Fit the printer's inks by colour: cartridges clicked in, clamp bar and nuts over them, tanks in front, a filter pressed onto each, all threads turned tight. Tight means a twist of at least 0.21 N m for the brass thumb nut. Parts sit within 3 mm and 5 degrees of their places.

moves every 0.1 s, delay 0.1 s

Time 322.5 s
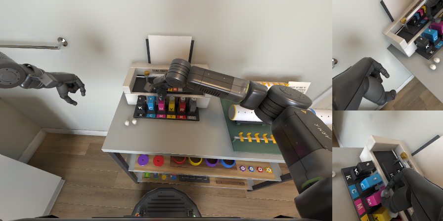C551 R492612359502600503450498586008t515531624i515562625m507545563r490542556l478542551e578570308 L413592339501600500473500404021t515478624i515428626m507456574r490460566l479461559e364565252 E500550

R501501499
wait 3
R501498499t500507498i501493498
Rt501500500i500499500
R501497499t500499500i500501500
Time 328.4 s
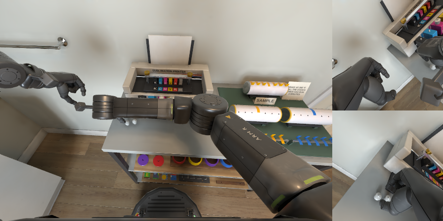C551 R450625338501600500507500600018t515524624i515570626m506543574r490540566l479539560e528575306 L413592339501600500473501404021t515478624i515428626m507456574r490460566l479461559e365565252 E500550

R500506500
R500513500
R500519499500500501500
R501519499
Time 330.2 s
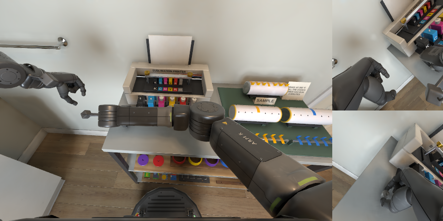C551 R450635338500600500507500600010t515529625i515562626m506543574r490540566l479539560e528581303 L413592339501600500473501404021t515478624i515428626m507456574r490460566l479461559e365565252 E500550

Rt501515495i502486495l501500497
Rt501514496m500500497r500500497
R501492499t501514496i502486496m500500497r500500497l501501497
R501481499m500500497r500500497
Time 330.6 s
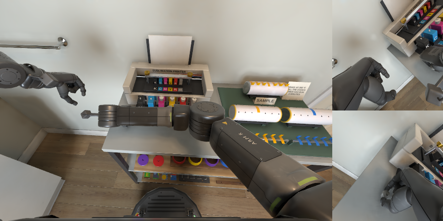C551 R450635338500600500507500600008t515530624i515561625m507544571r491540563l479539557e528581303 L413592339501600500473501404021t515478624i515428626m507456574r490460566l479461559e365565252 E500550

R502465501m500500497l500500498e500481507
R504451502500499500500m500500497r500500497l500500498e502474510
R512448509e511466514
R526458518500498500500m500500497r500501497l500501498e524467516
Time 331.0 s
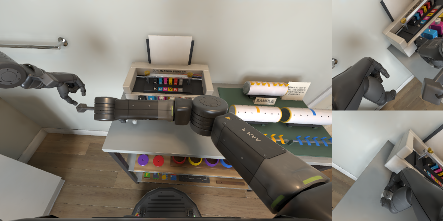C551 R451624339500600500506500600008t515529624i515561626m507544568r491540560l479539555e529575306 L413593339501600500473501404021t515478624i515428626m507456574r490460566l479461559e365565252 E500550

R540470529500498500500e536475515
R547480534500498500500m500500497r499501498l500501498e542485512
R548486536500498500500e542491508
R547489535500498500500
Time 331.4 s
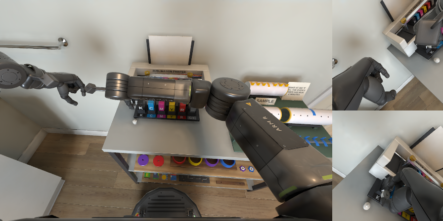C551 R463611349500600500504500600008t515530624i515561626m507544565r491541557l479540552e542565312 L413593339501600500473501404021t515478624i515428626m507456574r490460566l479461559e365565252 E500550

R539493529500498500500t502514496m500501499r500502499l500501499
R526502518500498500500
R513506509
R506505503
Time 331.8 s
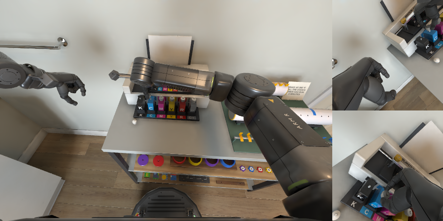C551 R478609360500600500501500600008t515530624i515561626m507545563r490542556l478541551e555564313 L413592339501600500473501404021t515478624i515428626m507456574r490460566l479461559e364565252 E500550

hold
hold
hold
R501500498501499499500
R500502498501499498500
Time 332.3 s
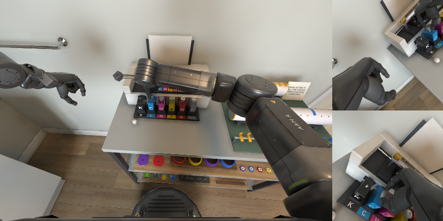C551 R479610361500600500501500600009t515529624i515561626m507545563r490542556l478542551e556564313 L413593339501600500473500404021t515478624i515428626m507456574r490460566l479461559e364565252 E500550

R500502498
R501502499
R501502500
R501502500
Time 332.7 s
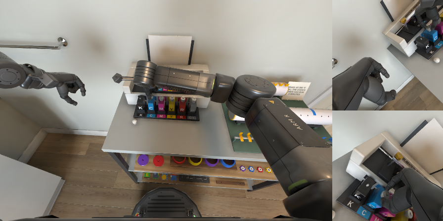C551 R479611361502600501500499600009t515529624i515561626m507545563r490542556l478542551e556565313 L413593339501600500473501404021t515478624i515428626m507456574r490460566l479461559e364565252 E500550

R501503499
R501503498
hold
R501500499
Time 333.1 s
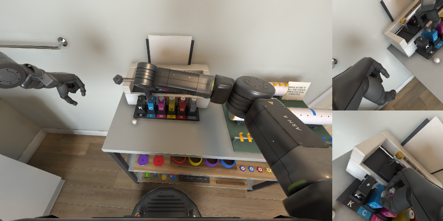C551 R479613361502600501500499600009t515529624i515561626m507545563r490542556l478542551e555566312 L413593339501600500473501404021t515478624i515428626m507456574r490460566l479461559e364565252 E500550

hold
hold
hold
R501498499t501507498i501493498
Rt499500500i500499500
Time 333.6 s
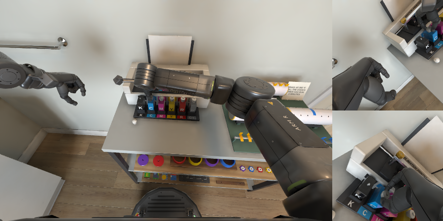C551 R479613361502600501500499600009t515530624i515561626m507545563r490542556l478542551e555566312 L413593339501600500473501404021t515478624i515428626m507456574r490460566l479461559e364565252 E500550

R501497499t500499500i500501500
R501497499t500499500i500502500
R501494499t501498500i500502500
R502492498t500497500i499503500
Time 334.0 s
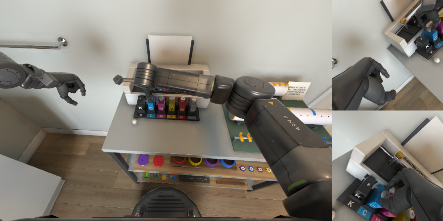C551 R479613361502600501500499600011t515528624i515563626m507545563r490542556l478542551e555566312 L413593339501600500473500404021t515478624i515428626m507456574r490460566l479461559e364565252 E500550

R502489498t500496500i499503500
R502489498t500498500i500504500m500501503r500498503l500499501
Rt500501500m500500505r500498506l500498505
Rt500501500m500497506r500498506l500499504
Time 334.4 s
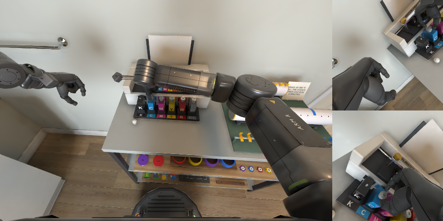C551 R480610361502600501500499600017t515524624i515566626m507545563r490542556l478541551e556564313 L413593339501600500473501404021t515478624i515428626m507456574r490460566l479461559e364565252 E500550

R501499499t500501500m499498506r500500503l500499503
Rm499501504r500500502l501498503
Rm500501504r500500502l501498503
Rt500505500i500493499m500500504r500500504l501500504
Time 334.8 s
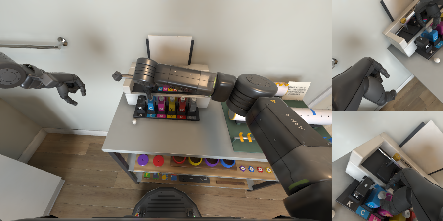C551 R480609361502600501500499600016t515525624i515568626m506543571r490540562l478539556e556564313 L413593339501600500473500404021t515478624i515428626m507456574r490460566l479461559e364565252 E500550

R501499499t500511500
R501499499499500501500
Rt500504500i500495500
Rt500503500
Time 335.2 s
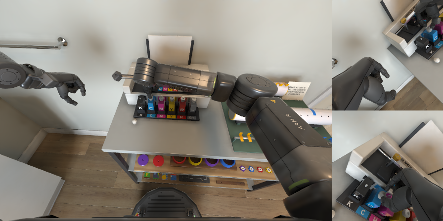C551 R480609361501600500500500600004t515534624i515562625m506543574r490540566l479539559e556564313 L413593339501600500473501404021t515478624i515428626m507456574r490460566l479461559e364565252 E500550

R501500499i501496500
R501501499t501511497i502491497m500500499r500500499l500500499
R501503499t500501500i500499500m500501500r499500500l500499500
R501504499t501509497i501491497m500500498r500500499l500500499
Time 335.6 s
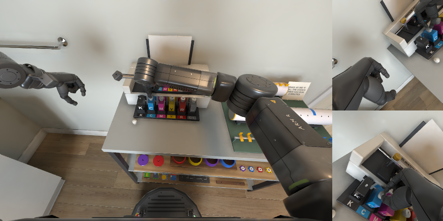C551 R480610361501600500500500600000t515538624i516557625m506543574r490540566l479539559e556564313 L413593339501600500473501404021t515478624i515428626m507456574r490460566l479461559e364565252 E500550

R501505499t500503499i500496499m500500497r500500497l500500498
R501506499
R502508499m500500497r500500497l500500498e499501500
R502511499m500500497r500501498l500501498
